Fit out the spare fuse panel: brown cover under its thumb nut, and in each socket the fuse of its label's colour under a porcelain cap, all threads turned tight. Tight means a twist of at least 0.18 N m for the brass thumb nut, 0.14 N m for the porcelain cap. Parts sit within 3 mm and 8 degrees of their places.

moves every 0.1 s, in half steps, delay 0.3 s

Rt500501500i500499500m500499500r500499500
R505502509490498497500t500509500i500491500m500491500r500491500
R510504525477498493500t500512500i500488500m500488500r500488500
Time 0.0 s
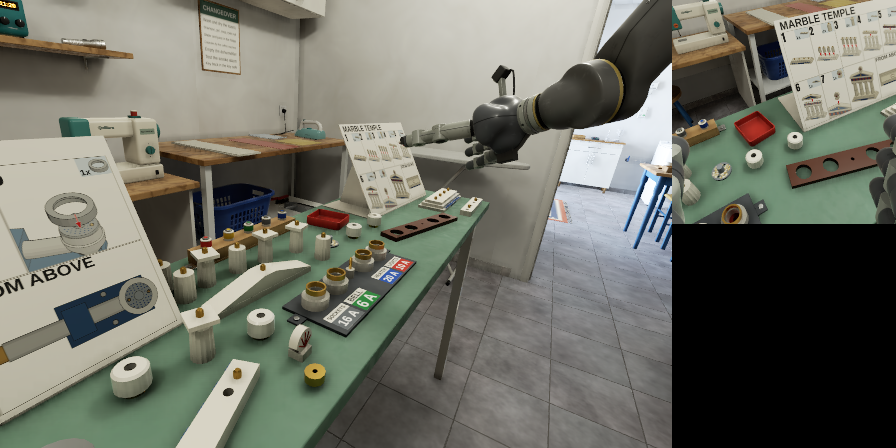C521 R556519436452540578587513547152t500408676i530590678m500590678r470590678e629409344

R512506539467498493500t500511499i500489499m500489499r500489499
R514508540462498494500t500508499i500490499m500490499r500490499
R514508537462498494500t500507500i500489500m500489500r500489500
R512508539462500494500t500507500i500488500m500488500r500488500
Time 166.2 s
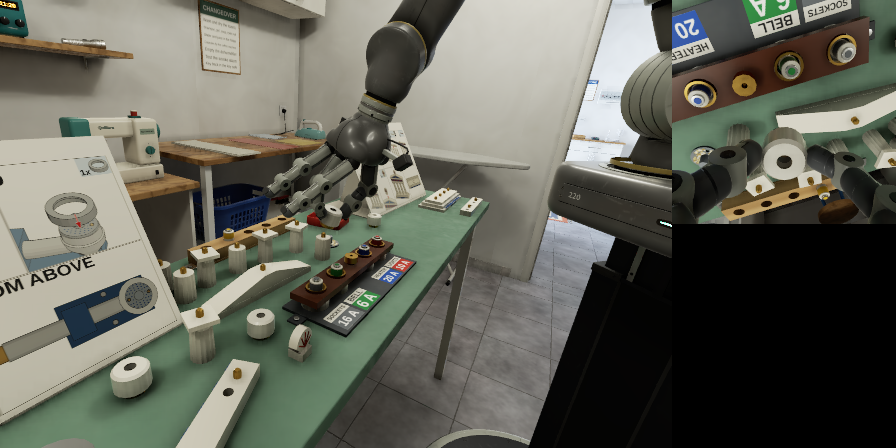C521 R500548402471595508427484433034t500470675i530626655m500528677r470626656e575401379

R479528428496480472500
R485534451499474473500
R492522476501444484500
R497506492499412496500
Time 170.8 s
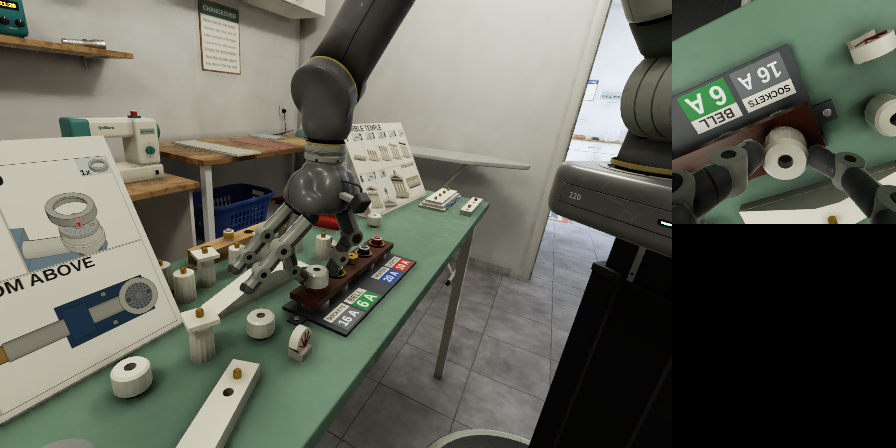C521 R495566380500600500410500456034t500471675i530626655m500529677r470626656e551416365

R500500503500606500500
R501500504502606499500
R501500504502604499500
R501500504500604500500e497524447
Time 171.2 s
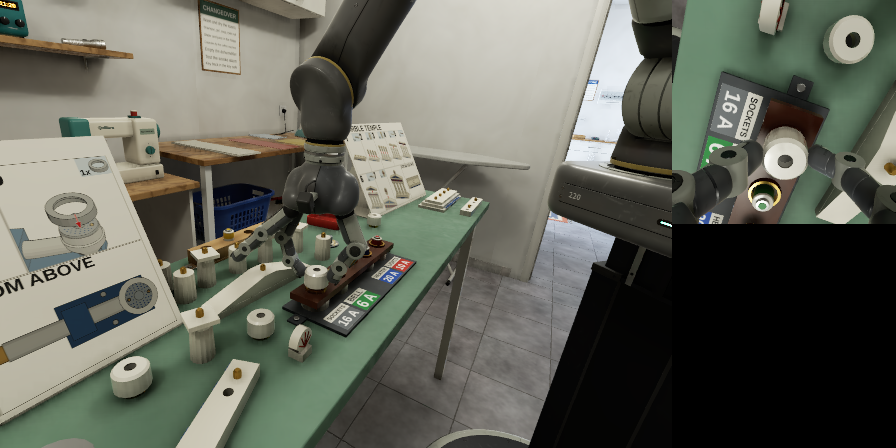C521 R495566380499600500406500535034t500471675i530626655m500529677r470626656e551418356

R502500503500606500500
R502500503500606500500
R502500503500604500500
R504500502500604500500
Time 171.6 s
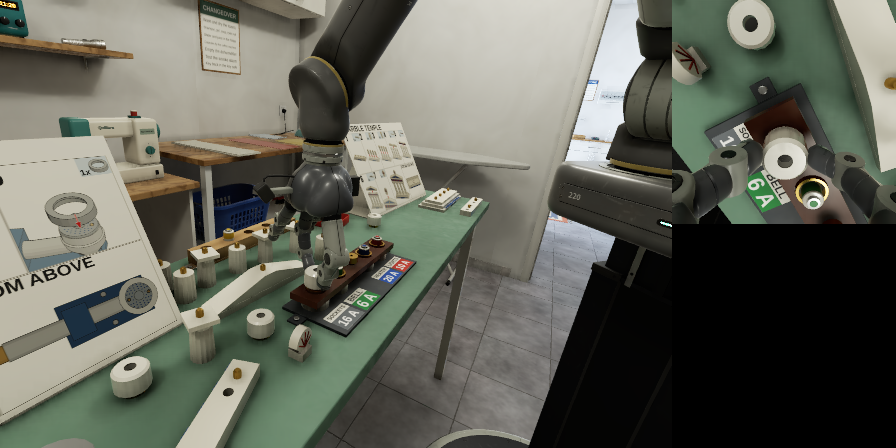C521 R495566380500600500461500592034t500471675i530626655m500529677r470626656e550422345

R504500502500606500500
R504500502499606498500
R504500502499606498500
R504500502500604500500
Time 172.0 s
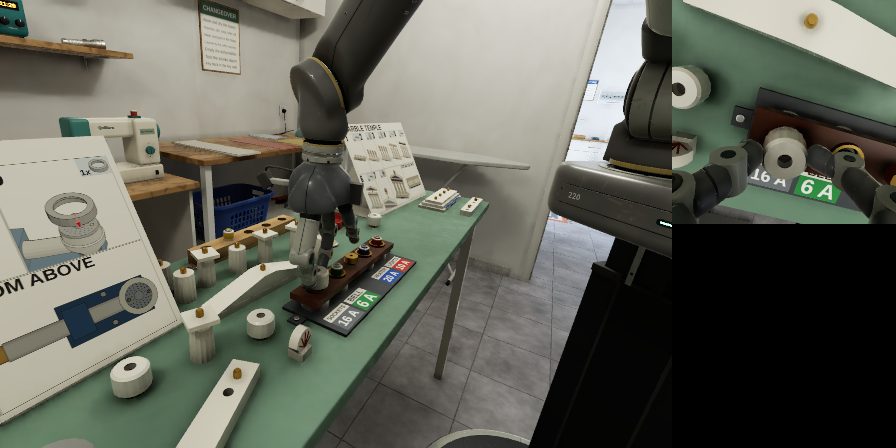C521 R494566380499600500540500592034t500471675i530626655m500528677r470626656e550429333

R504500502500604500500
R503500500500606500500
R503500500500606500500
R503500500500604500500e501558456
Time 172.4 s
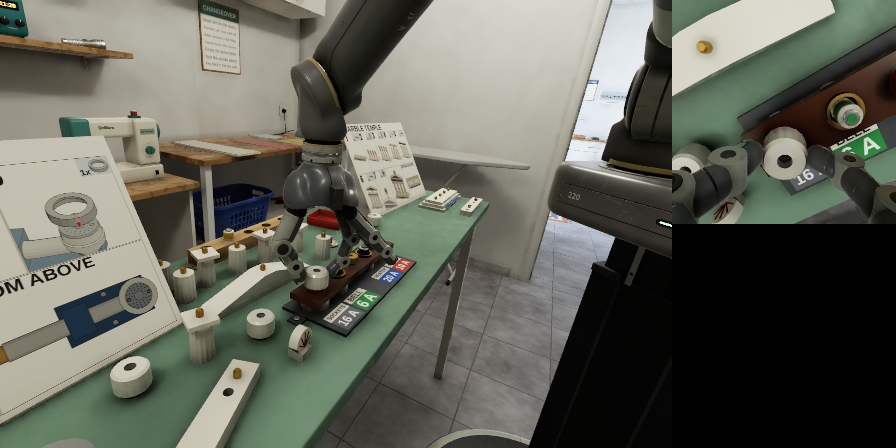C521 R495566381500600500594500534034t500471675i530626655m500528677r470626656e549438322

R503500500500596500500
R502500499500560500500
hold
hold
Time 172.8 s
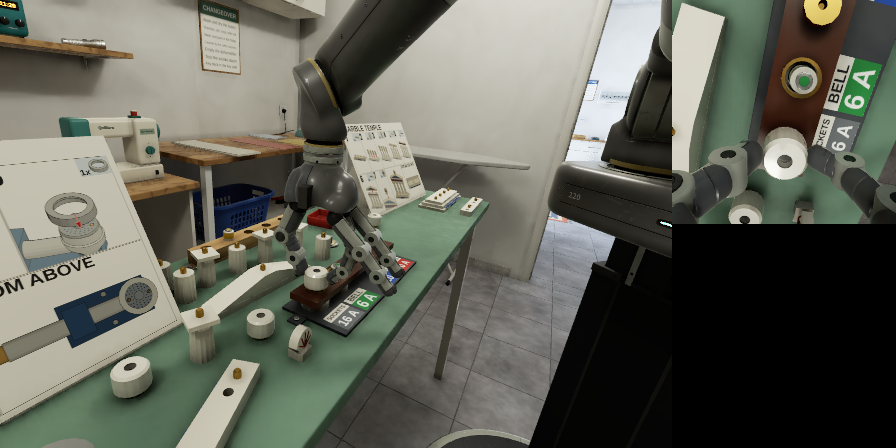C521 R495566381500600500589500455034t500471675i530626655m500528677r470626656e549450312

hold
R500498500500500500500t500499500m500493498
Rt500501500m500499500
Rt500499500m500502500
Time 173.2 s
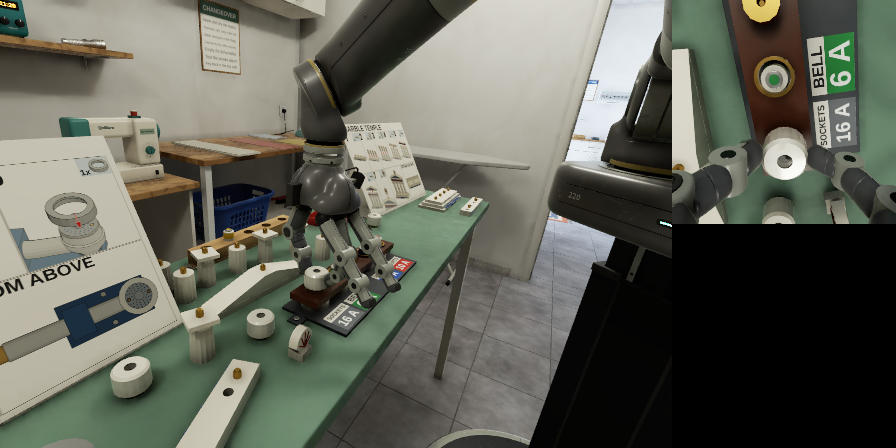C521 R495566381500600500574500433034t500471675i530626655m500528677r470626656e549454310

R500498500t500498500m500503500
Rt500497500m500503500
R500500500500494500500
R500500500500456500500t500498500m500501500
R501500502500418500500t500497500i500499501r500499501
R501498502500402500500m500501501
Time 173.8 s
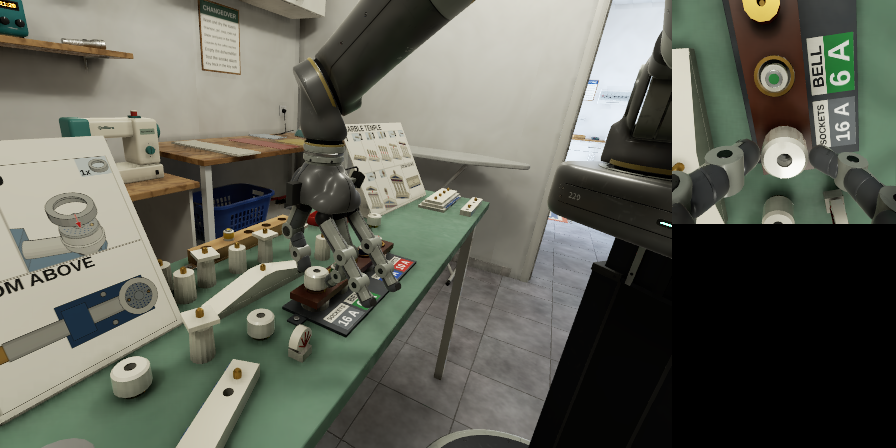C521 R495566380500600500574500433040t500468676i530626655m500531677r470626656e549454310

R500498500500398500500
R499500498500398500500i500499501m500501501
R502500499500398500500m500501500
R502498499500398500500
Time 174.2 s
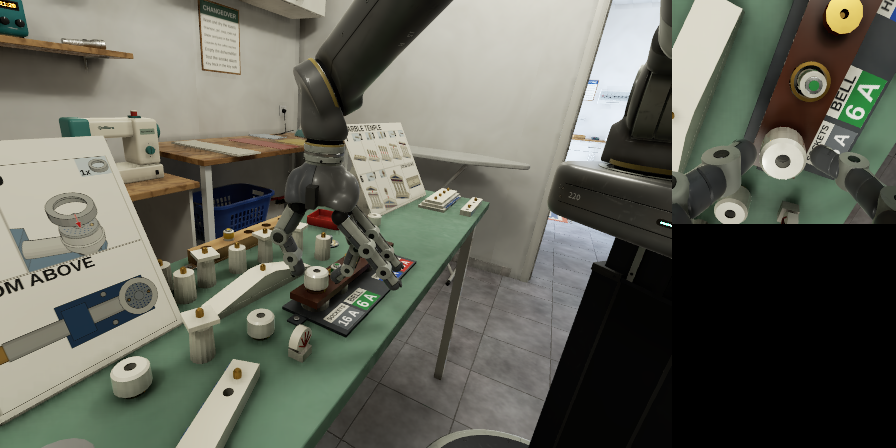C521 R495566381500600500599500488045t500465676i530626656m500533678r470625656e549446315

R500498500500400500500
R500498500500400500500
R500498500500400500500
R500500500500400500500
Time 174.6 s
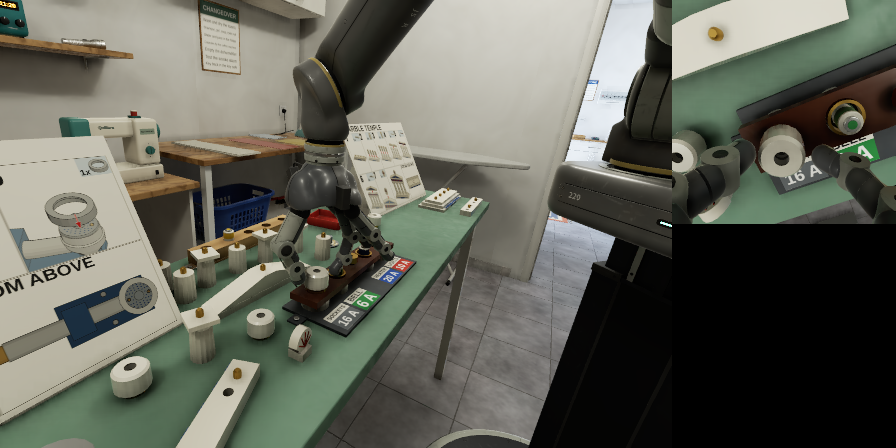C521 R495566380500600500578500563047t500464676i530625657m500534678r470625656e549435325

R500500500500400500500
R500498500500398500500
R502498499500398500500
R502500499500400500500
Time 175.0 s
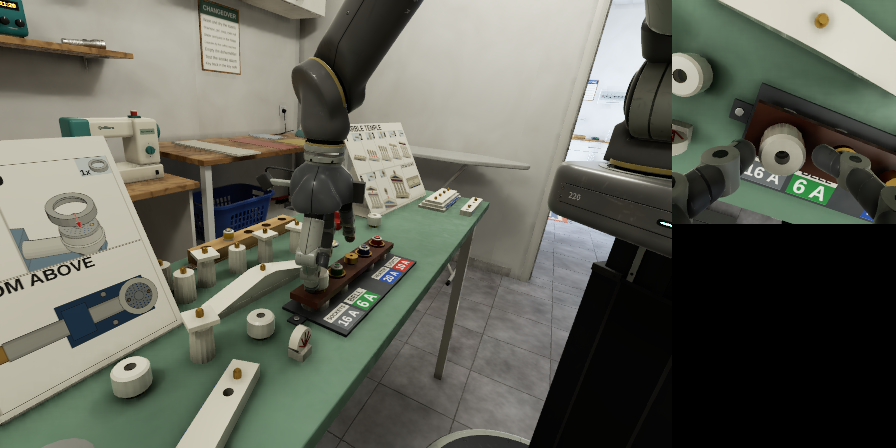C521 R495566380500600500512500599047t500464676i530625657m500534678r470625657e550427336

R500500500500400500500
R501498502500400500500e501486540
R501498502500400500500
R502500499502398499500
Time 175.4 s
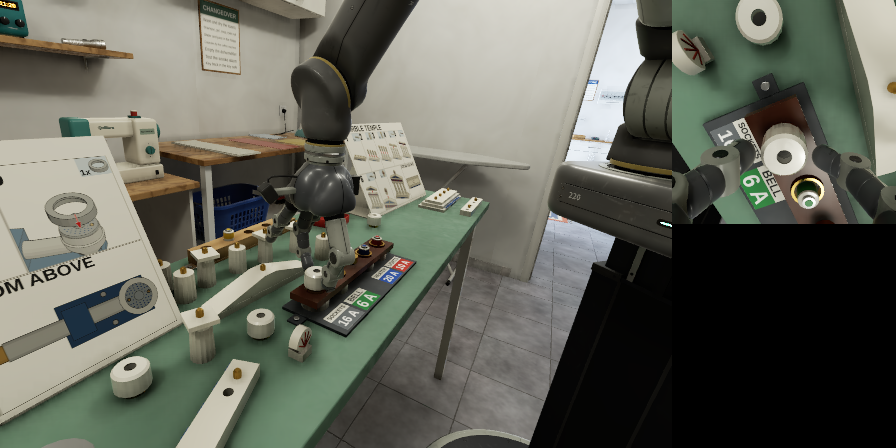C521 R495566380500600500438500578047t500464676i530625657m500534678r470625657e550421347

R500500500502400499500
R500500500499400498500
R500498500500400500500
R500498500500400500500
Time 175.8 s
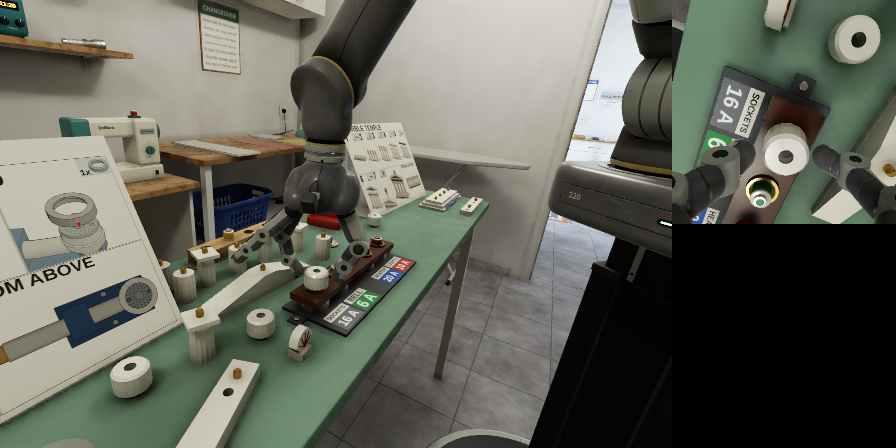C521 R495566380500600501401500511047t500464676i530625657m500534678r470625657e551418357

R500500500500398500500
R498500501500398500500
R500500500500400500500
R502500499500400500500
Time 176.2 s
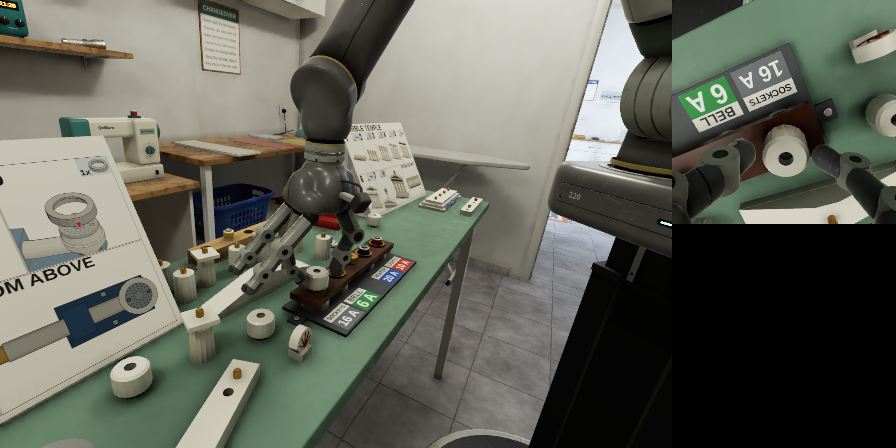C521 R495565380500600500422500438047t500464676i530625657m500534678r470625657e551416366

R500500500500400500500
R500500500500400500500e502502532
R500500500500400500500
R502500499500398500500
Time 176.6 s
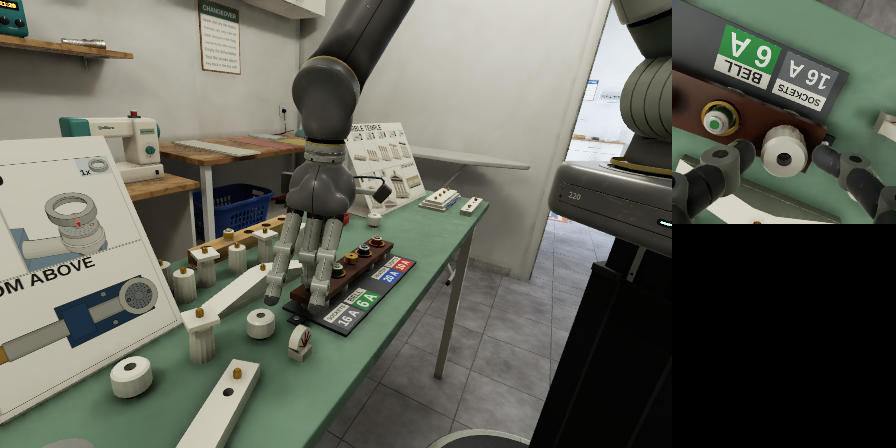C521 R495565380500600500489500401047t500464676i530625657m500534678r470625657e552415375

R501500502502406499500
R501500502500444500500
R499500498500482500500
hold
